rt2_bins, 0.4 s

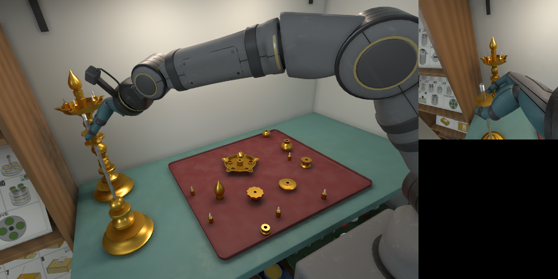R 498 478 1188, 8 76 -64, 99 -11 -1, 19, tips 13 17 104, 13 59 105, 6 38 53. Base. Camera -24 417 1378, 82 -33 -47, -42 -90 -10

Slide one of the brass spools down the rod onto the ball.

0 129 128 54 128 128 128 244 128 128 128 128 128 128 128 128 128 128 128 128
